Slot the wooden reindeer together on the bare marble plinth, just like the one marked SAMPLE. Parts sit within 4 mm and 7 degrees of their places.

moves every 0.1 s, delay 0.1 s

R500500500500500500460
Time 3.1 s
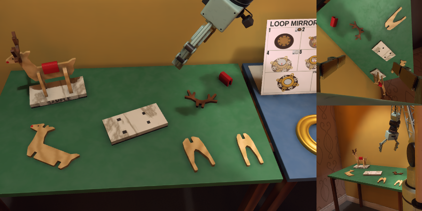C547 R528643437459590517449493414176e612478363

R501503498499498500460
R501509494499496499460
R502514490498491498460
R502517487497486498460
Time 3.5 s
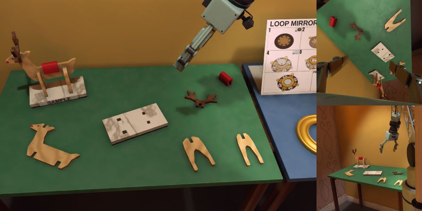C547 R529647434460591513455492411143e611479365

R503518488496482499460
R503517488496481500465
R503516489496481501500
R503515490496481502500
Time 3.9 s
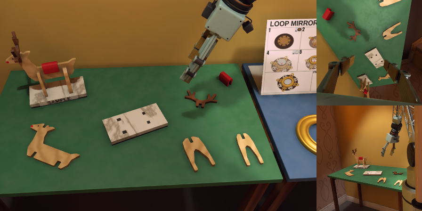C547 R530654429459591498480489403106e609484373

R502514491496482502500
R502513490496482502500
R502513490497482503500
R502513490497481504500
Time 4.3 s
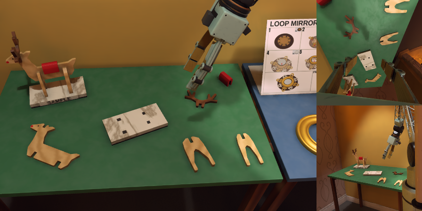C547 R531660425459590483507484401101e607490381

R501513490497481505500
R501512491497482505500
R502512490497482505500
R502512490498482505500
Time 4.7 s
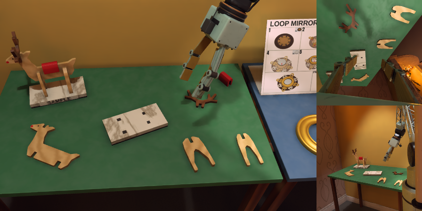C547 R532665420460586469535483408101e605497389

R501512491498482505500
R501513490498482505500
R501512490498483505500
R501512490498483505500
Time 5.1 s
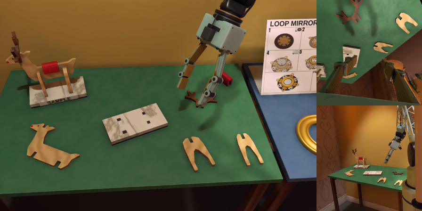C547 R532670416464583457559485421101e602505395

R501511490498482505500
R501512490498482505500
R500511490498482505500
R500511490498482505500
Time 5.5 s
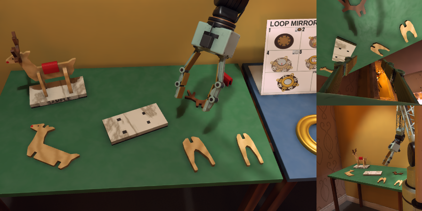C547 R532675412471579446579488440101e597513400

R501512490498482505500
R501512489498482505500
R500511490498482504500
R501512489498482504500
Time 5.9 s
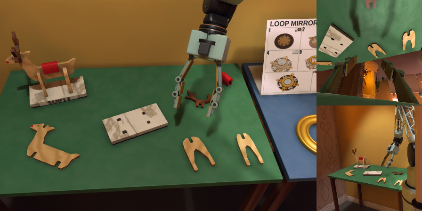C547 R533679408481576438593494464101e590521403

R500512490499482504500
R501512490499482503500
R500511489499482502500
R500513489498481502500
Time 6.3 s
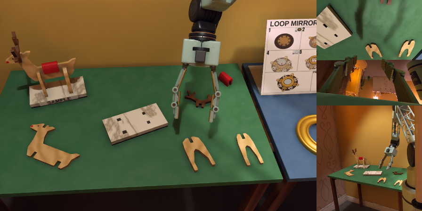C547 R533684403495574433600498490101e583528403

R501513489498481502500
R501514489499481501500
R500514488499482500500
R500514488498483499500
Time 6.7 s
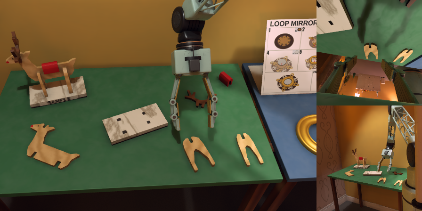C547 R533690398512573432598501518101e573536401

R501515490498486499500
R501513491499490499500
R501510494500494499500
R500506497500497500500
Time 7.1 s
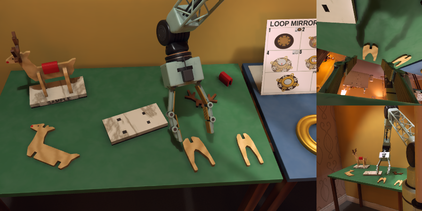C547 R534696395524571434594500534101e566543399

hold
R500501499500500500500
hold
R500500500
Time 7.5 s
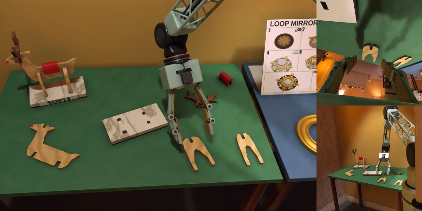C547 R534696394524571434594500535101e565544399

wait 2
R500501500
R501505498
R502511496
R503517494
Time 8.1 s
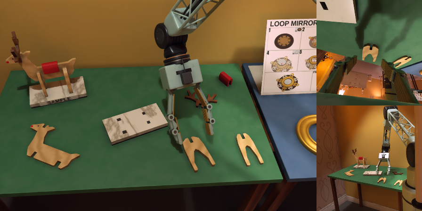C547 R534698394524571434594500534101e564545399

R503519493
R502517494500500500500
R502513495
R502509497
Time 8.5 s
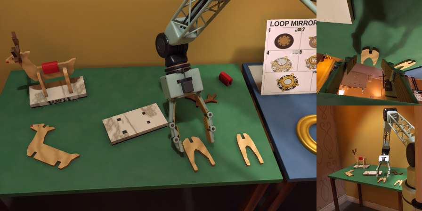C547 R535705391525570433594500535101e563549400

R501506498
hold
hold
hold
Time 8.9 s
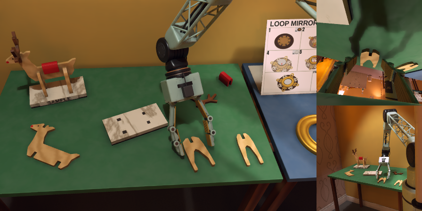C547 R535707391524570433594500534101e562550400

hold
R500500500500500500460
R500500500500500500460
R500500500500500500460
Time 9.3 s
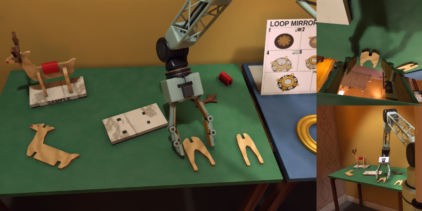C547 R535707391524571433594500534093e562550400

R500500500500500500460
R500500500500500500460
R500500500500500500490
R500499500500500500490
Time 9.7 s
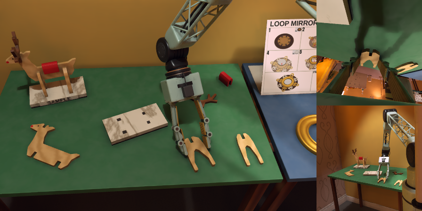C547 R535707391524571434594500534071e562550400

R500497500500500500490
R500493500
R500489500
R500486500
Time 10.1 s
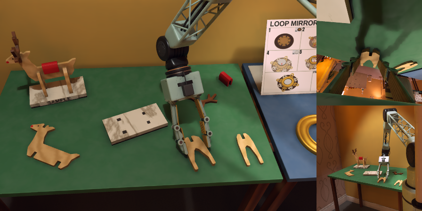C547 R535704391524571434594500534071e563548399

R500486500
R500488500
R500493500
hold
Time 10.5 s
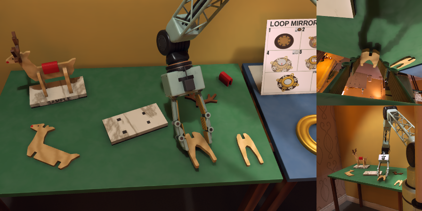C547 R535700390524571434594500534071e564544398

hold
R497494501500499502500
R493488502502497505500
R488485504505493509500
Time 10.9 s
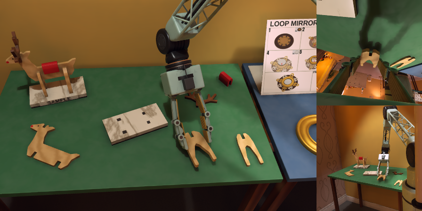C547 R534697391523572435593503536071e565542397

R484486505506490512500
R482488505507489513500
R481489505507489514500
R481490505507489515500
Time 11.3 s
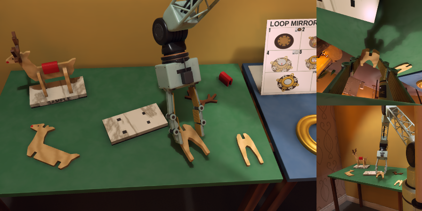C547 R527692393518581445584516551071e566531390

R481491507507489515500
R481492506506490514500
R481492506506490514500
R481493506507489514500
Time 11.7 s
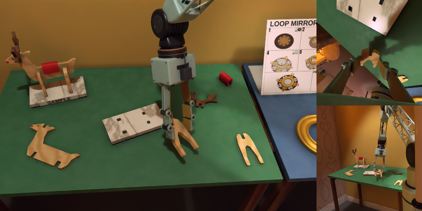C547 R519689396509588454570527566071e568523384

R481493507507489515500
R481493507507489515500
R481493508507489514500
R481493507506489514500
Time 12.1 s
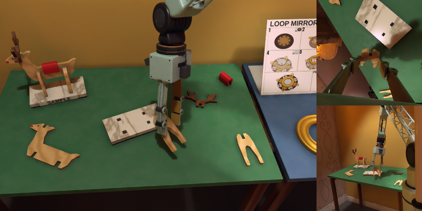C547 R510686398497593464551533579071e570517380

R481494507506489514500
R481494507506489514500
R481494507507489514500
R480495508507488514500
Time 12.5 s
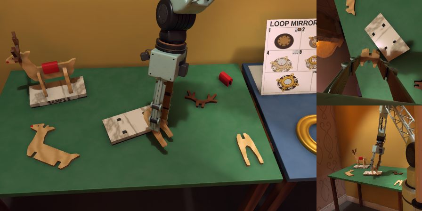C547 R502684401484594471530533590071e572513378

R480495508506488514500
R480495508506489514500
R480496508506489514500
R479496508506488514500
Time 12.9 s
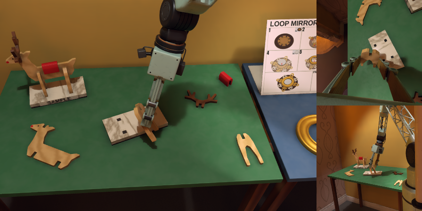C547 R493682405471593475507528596071e573511378

R479497509506488514500
R479496509506488514500
R479497510507488514500
R478499510507488514500
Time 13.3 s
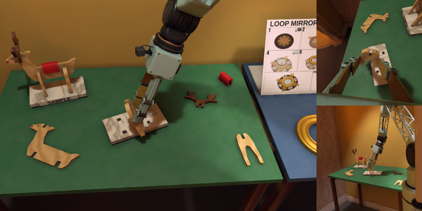C547 R484681409459588477484518597071e573513380

R478501510506488514500
R479503509506488513500
R481505509505489512500
R485508507504492510500
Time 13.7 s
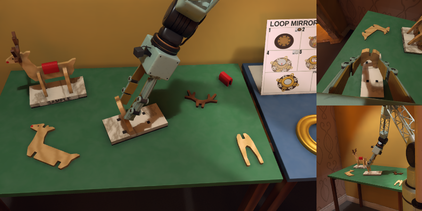C547 R476682412449583476464505593071e572518384

R490511505503495507500
R495508502
R499504501
R501502500
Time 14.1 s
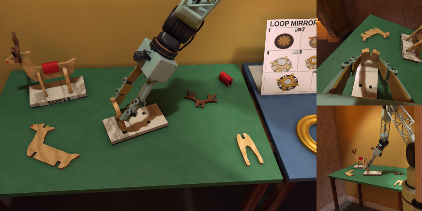C547 R473685414445580476460500592071e571522386

hold
hold
hold
R499502500
R499504500499499500500
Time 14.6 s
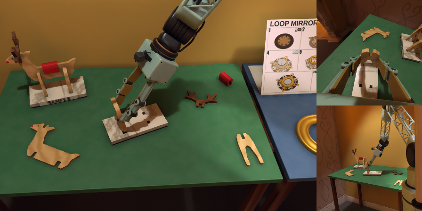C547 R473685414445580476460500592071e570522387

R499505500
hold
R499501500
hold
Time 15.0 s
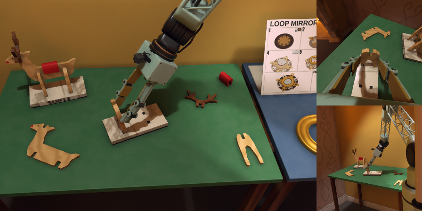C547 R473687414445580475459501591071e570524388

R498501499
hold
R500501500500500502500
R502502501499500504500
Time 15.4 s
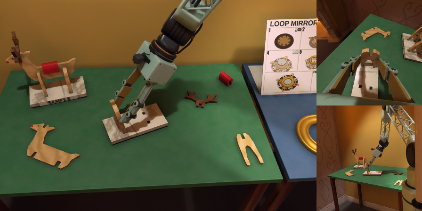C547 R472687413445580475459501591071e569524387

R504504502497500506500
R505506503496500507500
R505507503496500507500
R505508502497500506500
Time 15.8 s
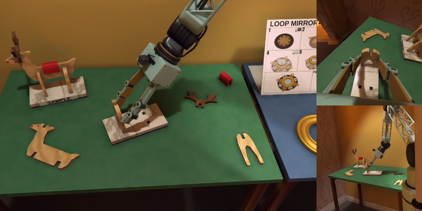C547 R474689414439575473459500591071e571528393

R503506501498500504500
R502505500
R501503500500500501500
hold
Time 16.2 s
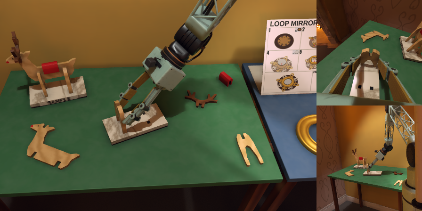C547 R475692415436571471459500591071e572531396

hold
R500500500500500499517
hold
hold
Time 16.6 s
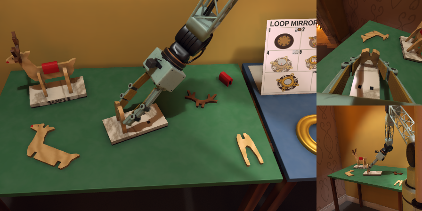C547 R475692415436571471459500591071e572531396

hold
hold
hold
hold
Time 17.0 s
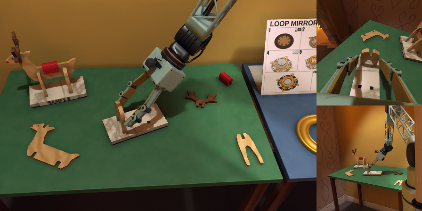C547 R475692415436571471459500591089e572530395

hold
hold
hold
hold
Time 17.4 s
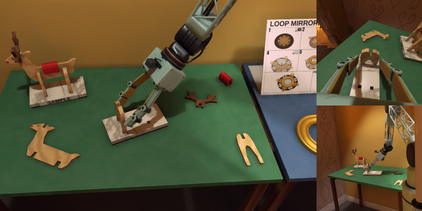C547 R475692415436571471459500591089e572531395

hold
hold
hold
hold
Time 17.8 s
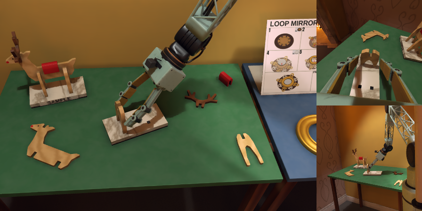C547 R475692415436571471459500591089e572531395

R505495502
R512490504500501499496
R524486505497504495500
R533486503495508491500
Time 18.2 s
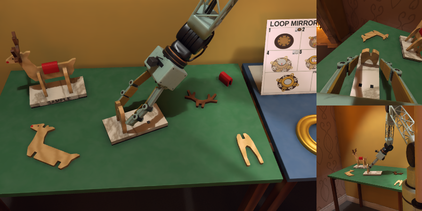C547 R479689416436571472461501592086e575526395

R537490500493511488500
R535493498493511486500
R534498498492511484500
R534498497492511484500
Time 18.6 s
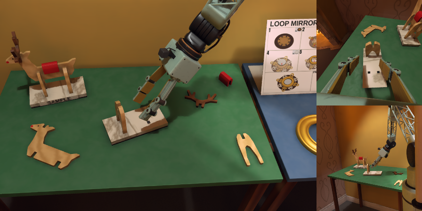C547 R493685416444579474478515596085e582516392

R533499496492512484500
R532499496492512484500
R532500495492511484500
R532501495492511484500
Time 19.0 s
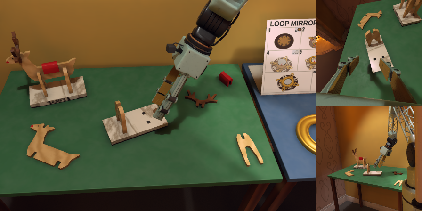C547 R508685415456586474500529596085e586511390

R532500495492511484500
R532500495493511484500
R531502495493511484500
R531502495492512484500
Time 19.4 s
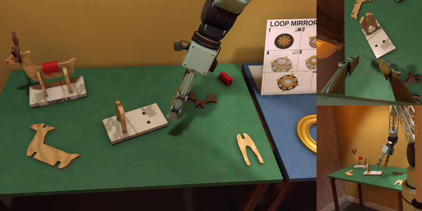C547 R521685413469591471524537590085e589508389

R531502495492512484500
R531502495492511484500
R531502494492511484500
R531503495492512484500
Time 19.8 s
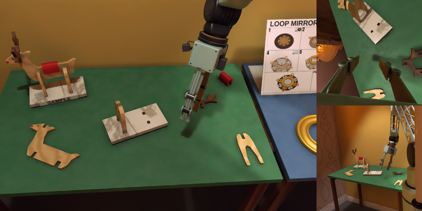C547 R534685411482592465547539579085e590509391

R530503495492511484500
R530503495492511484500
R531504494492511484500
R531504493492512485500
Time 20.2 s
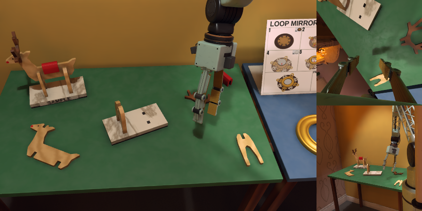C547 R547686409494590457568535564085e592511395

R530505494492512485500
R530504494492511485500
R530505494491511485500
R531506493491512485500
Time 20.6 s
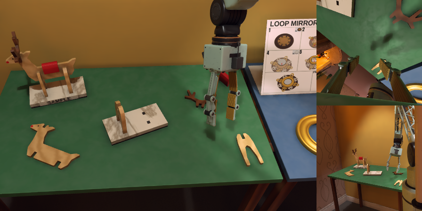C547 R560688406503585448585526547085e594516401

R530507493492512485500
R530508492492511485500
R528509492492510485500
R526511492493510487500
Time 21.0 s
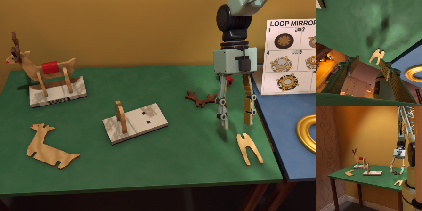C547 R573691403509577437595511528085e596523409

R520512492495507490500
R514510493496504493500
R506508496498502496500
R502504499
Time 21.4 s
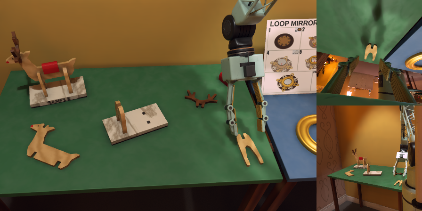C547 R581695400512571431598500518085e597530414

hold
hold
hold
R501506497
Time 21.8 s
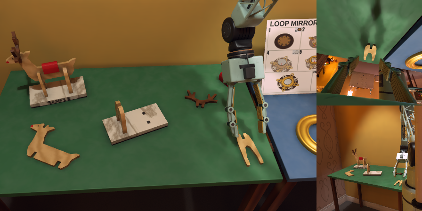C547 R581696400512571431598500518085e597530414

R501512495
R501517493
R501519493
R501517493
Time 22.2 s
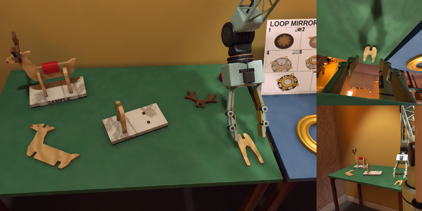C547 R581701397513571430598500518085e595534416

R501514495
R501509496
R501506498
hold
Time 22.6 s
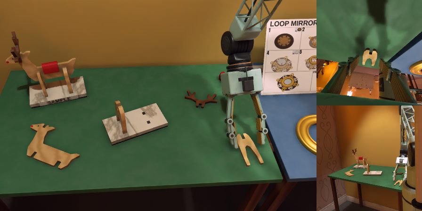C547 R582707395513571430598500518085e594537417

hold
hold
R500500500500500500460
R500500500500499500460
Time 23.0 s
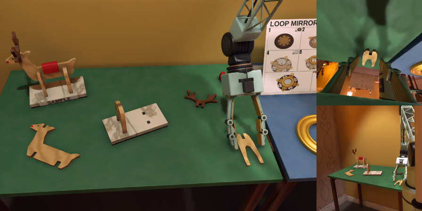C547 R582707395513571431598500518085e594537417

R500500500500499500460
R500500500500500500460
R500500500500500500460
R500500500500500500460
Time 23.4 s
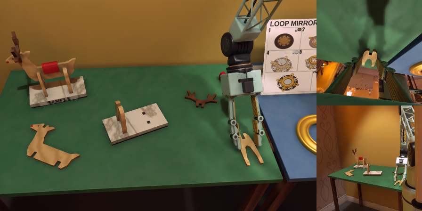C547 R582707395513571431598500518056e593537417

R500500500500500500490
R500497500500500500490
R500493500500500500490
R500488500
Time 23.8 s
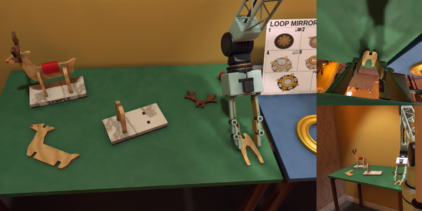C547 R582706395513571431598500518055e594536417

R500486500
R500486500
R500488500
R500493500
